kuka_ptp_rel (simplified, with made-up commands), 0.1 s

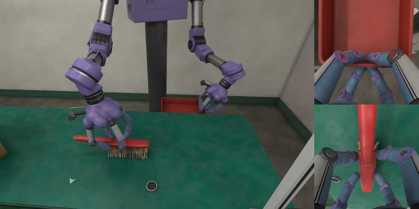R joints 36 20 60 64 -112 -83, 704 -411 818, 14 18 -97, -36 92 12, 56, tips 0 -35 179, 40 0 179, 0 40 179, -38 0 179. L joints 11 -3 78 66 -122 69, 499 109 686, -17 -45 -88, -88 -33 34, 11, tips 0 17 178, 16 0 178, -2 -14 177, -14 -2 177. Camera 1193 -414 1301, -78 27 -57, 33 94 -2

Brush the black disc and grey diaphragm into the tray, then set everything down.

R: GRIP(57.7)
R: SET_ring({ring_x 1.1, ring_y 0.0, ring_z 1.0})
L: GRIP(0.5)
